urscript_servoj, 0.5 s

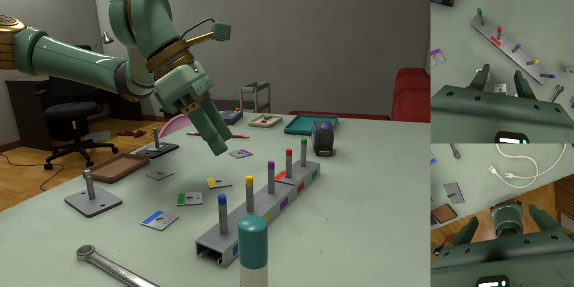R joints 131 19 -90 99 -104 115 -137, 474 -35 209, 0 0 -100, 0 -100 0, 110. L joints 81 35 -46 88 83 -128 -76, 689 305 96, 44 24 -87, 48 -88 0, 54. Torso joints 166. Camera 977 -63 241, -60 74 -31, 79 62 -6
servoj([2.2932, 0.3277, -1.5689, 1.7351, -1.8214, 2.0100, -2.3863]) # right
rq_move(0) # right
servoj([1.4218, 0.6092, -0.8032, 1.5386, 1.4471, -2.2267, -1.3185]) # left
rq_move(130) # left
set_torso([0.166])

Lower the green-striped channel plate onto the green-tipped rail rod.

servoj([2.2934, 0.3287, -1.5684, 1.7370, -1.8218, 2.0096, -2.3851]) # right
servoj([1.3537, 0.5773, -0.9281, 1.6460, 1.5084, -2.3995, -0.8199]) # left
